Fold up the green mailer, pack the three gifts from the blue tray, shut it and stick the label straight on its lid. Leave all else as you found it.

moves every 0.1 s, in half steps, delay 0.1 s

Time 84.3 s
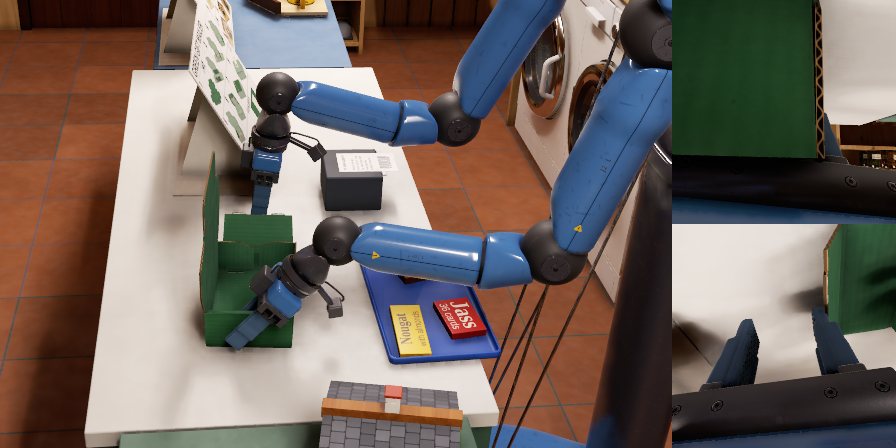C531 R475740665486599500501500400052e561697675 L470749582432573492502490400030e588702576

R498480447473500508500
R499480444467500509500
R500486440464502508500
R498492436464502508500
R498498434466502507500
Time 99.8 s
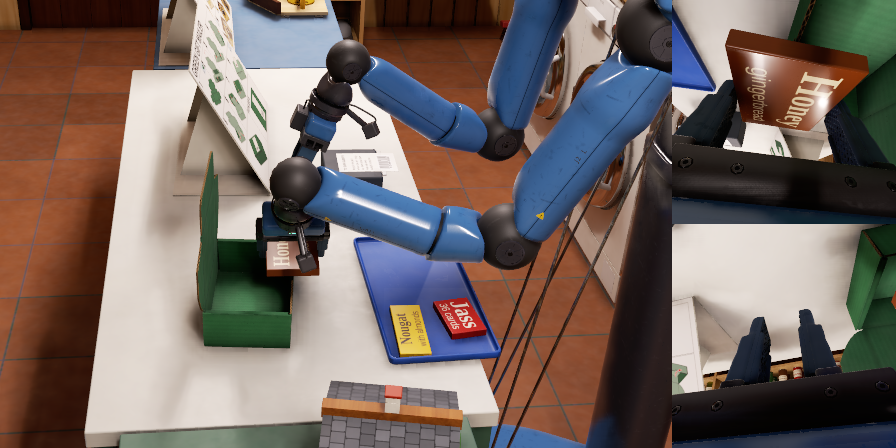C531 R491720664462593500501501400030e582703677 L489730616498583555400501495084e571696577

L427514462499506503500
L458510476499502503500
L488502492
hold
hold
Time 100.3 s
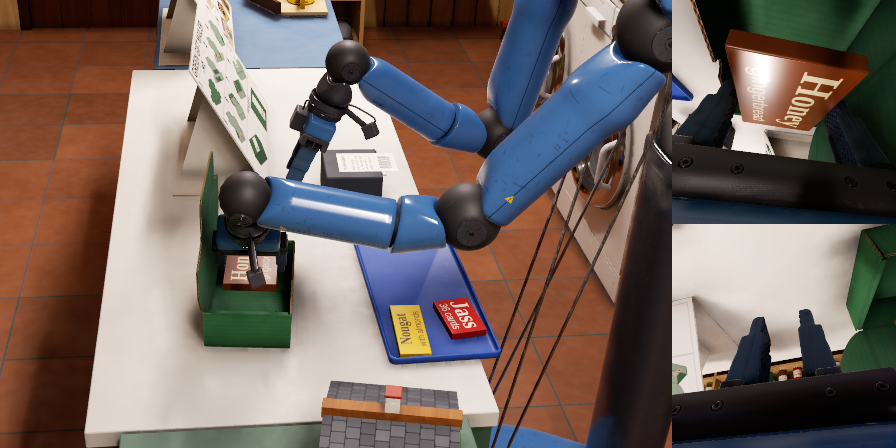C531 R491720664462593500501501400030e582703677 L476732609500584555400500500084e556687575

L501500502
hold
L500510500
L500526500
L502540499500502500500
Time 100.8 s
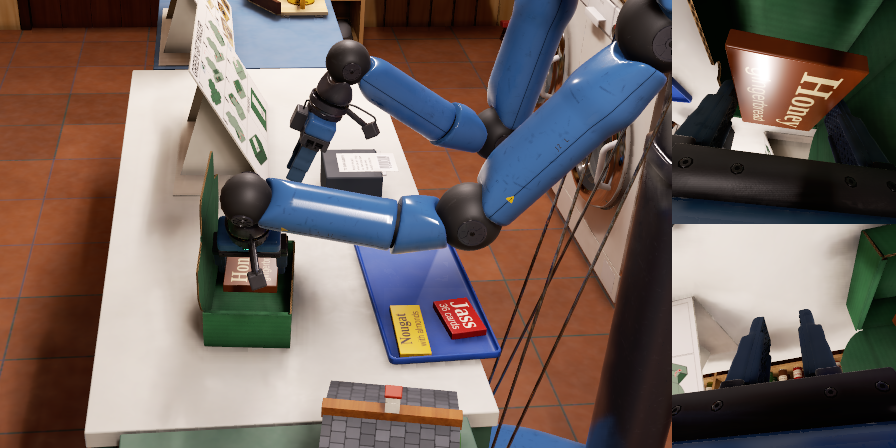C531 R491720664462593500501501400030e582703677 L476734609500584554400500499084e556687575

L502546499
L500548500
L500546500
L500536500
L502526499
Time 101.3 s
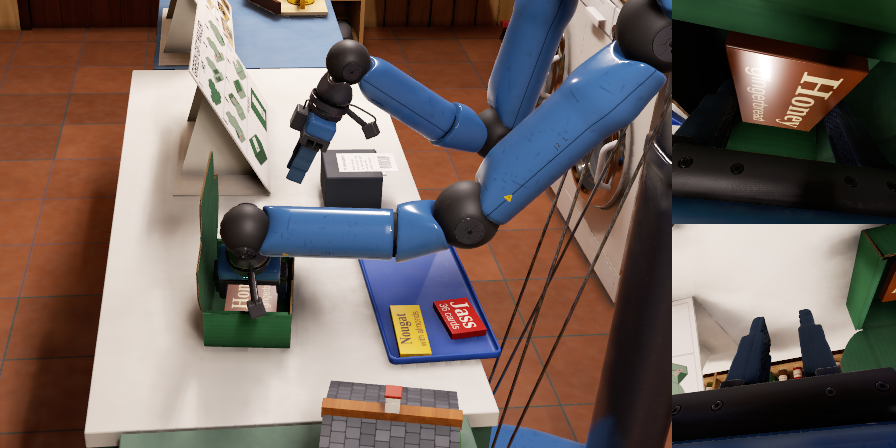C531 R491720664462593500501501400030e582703677 L476747609500584555400500500084e555686575

L502516499
hold
L500500500
hold
hold
L500498500500500500510
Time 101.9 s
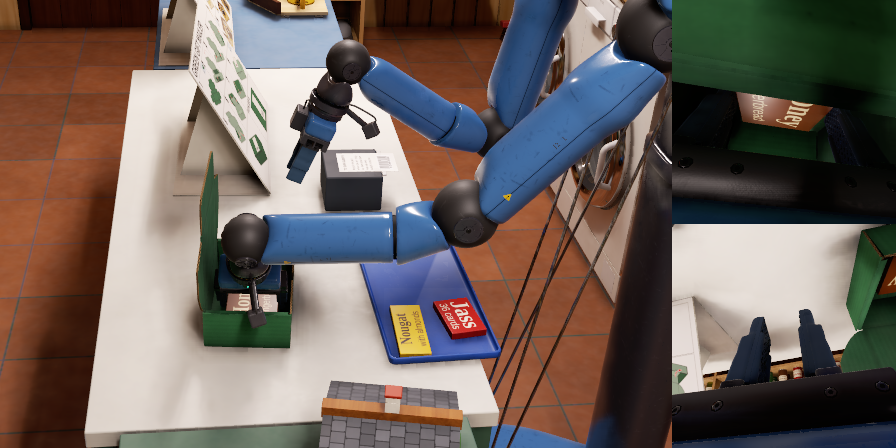C531 R491720664462593500501501400030e582703677 L476750609500584554400500500084e555686575

L500498500500500500507
hold
hold
L502482499
L500450500
L500428500
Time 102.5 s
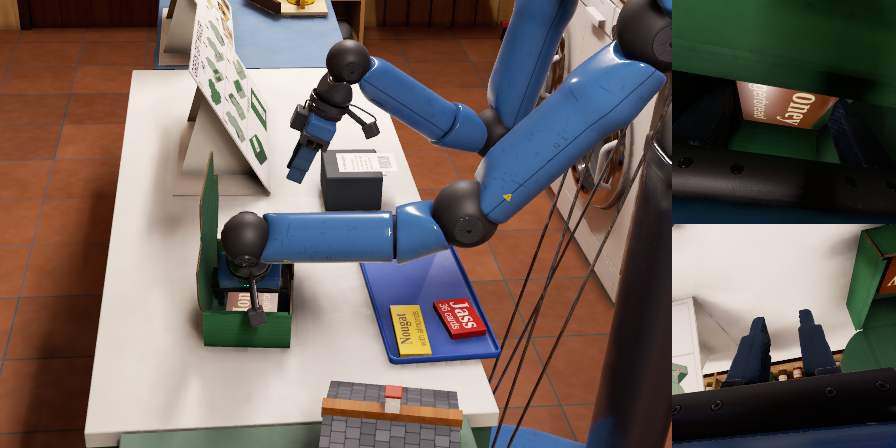C531 R491720664462593500501501400030e582703677 L476747609500584554400500500091e555686575

L501422502
L514430499500500500500
L539442491498498501500
L566464487494496502500
L588490484493494503500
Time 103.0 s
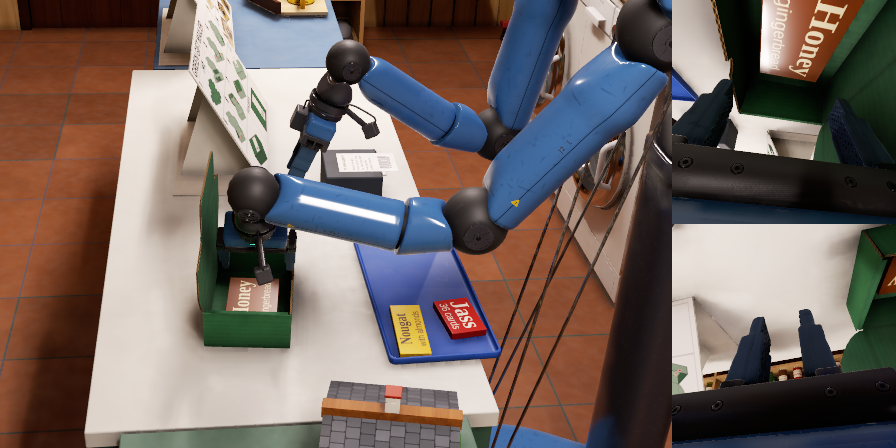C531 R491720664463593500501501400030e582703677 L480729608499585553400499499091e560690575

L603506487491492504500
L606510490488492503500
L605512493487490501500
L605514495487490499500
L605514493486490497500
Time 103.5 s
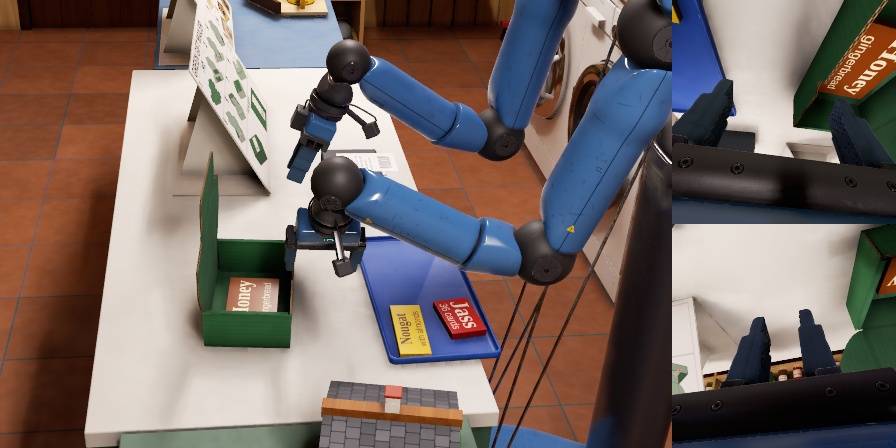C531 R491720664462593500501501400030e582703677 L506729605492589544401495491091e587702575

L604514491486490497500
L606516490485490495500
L606516490484490493500
L606514490486492493500
L604510491488492492500
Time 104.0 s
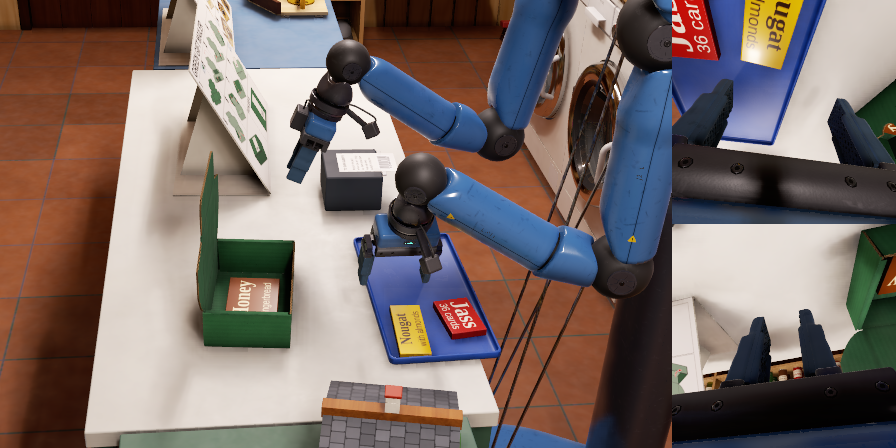C531 R491720664462593500501501400030e582703677 L536733602491595530402496482091e615705573

L598516493488494492500
L587528496491496493500
L561528497494498496500
L527514498
hold
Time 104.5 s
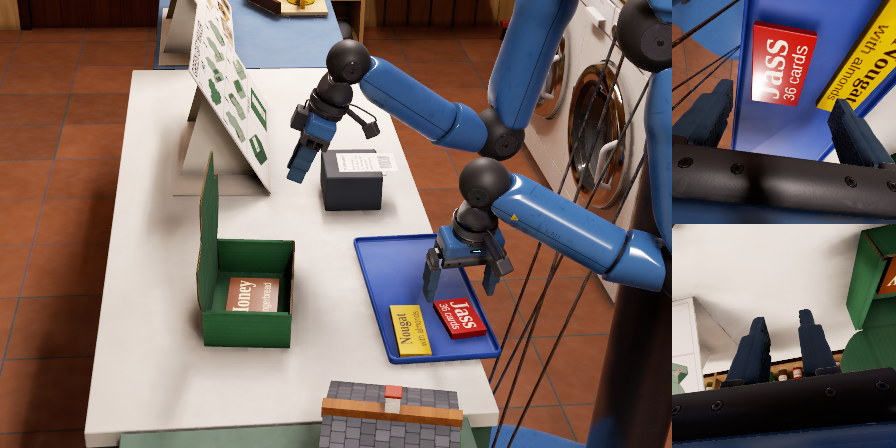C531 R491720664462593500501501400030e582703677 L561739601495598520403499477091e638700564

hold
hold
hold
L501498502500500500481
hold
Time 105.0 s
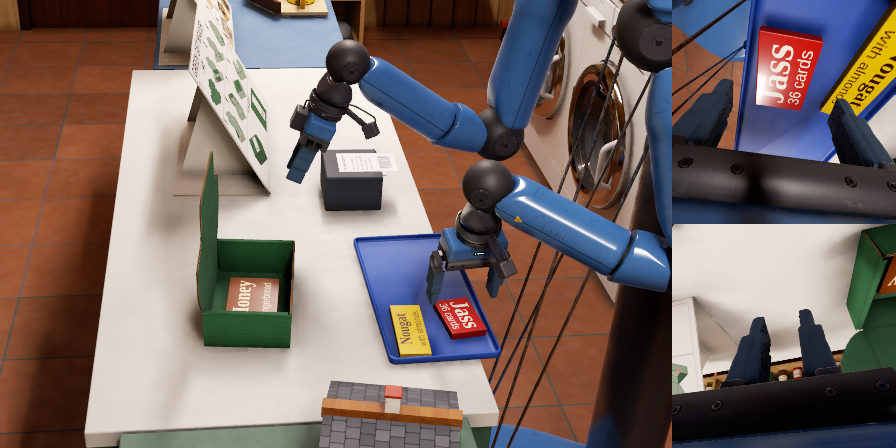C531 R491720664462593500501501400030e582703677 L561739601495598520403500477091e638700565

L500500500
hold
hold
hold
L500502500
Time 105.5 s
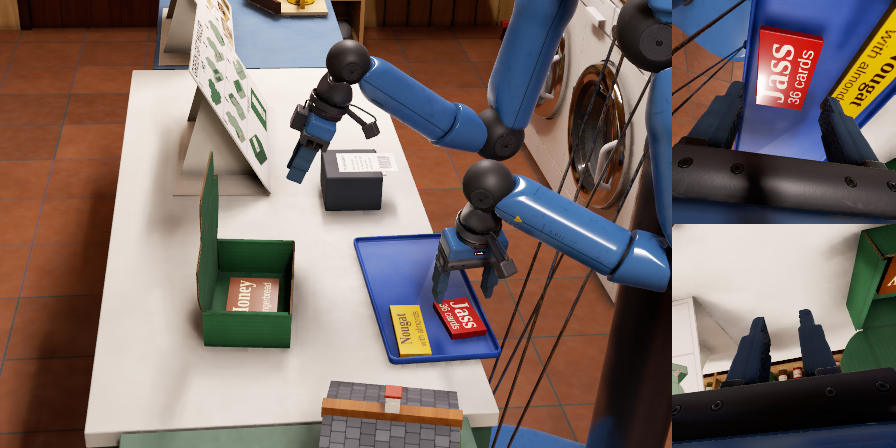C531 R491720664462593500501501400030e582703677 L561739601495598520403500477072e638700565

L501522502501498497500
L501542502
L500542500500498500500
L498534501
L491520499
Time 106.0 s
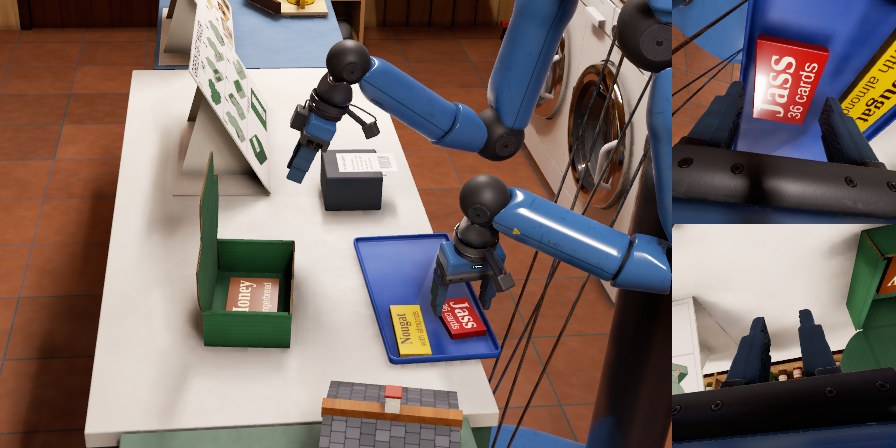C531 R491720664462593500501501400030e582703677 L561746601496598520403501475072e638700564

L486508497
L490508497
L497512499
L499508498
hold
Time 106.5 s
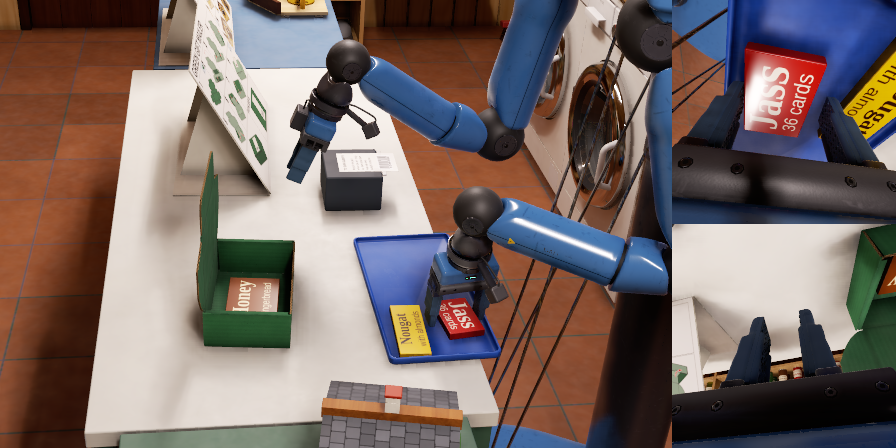C531 R491720664462593500501501400030e582703677 L559750601496598520403501475072e637700565

hold
hold
L501500502500500500495
hold
hold
hold
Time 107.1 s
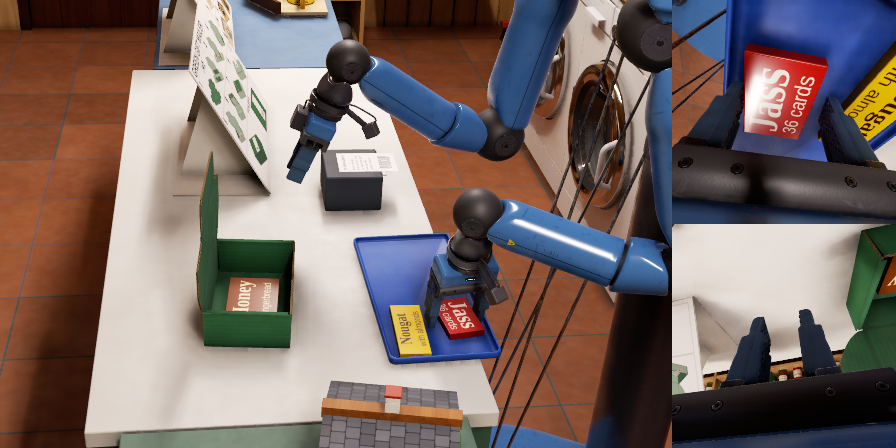C531 R491720664462593500501501400030e582703677 L559751601495598520403501475072e637700565

hold
hold
L500500500500500500495
hold
L500498500500500500495
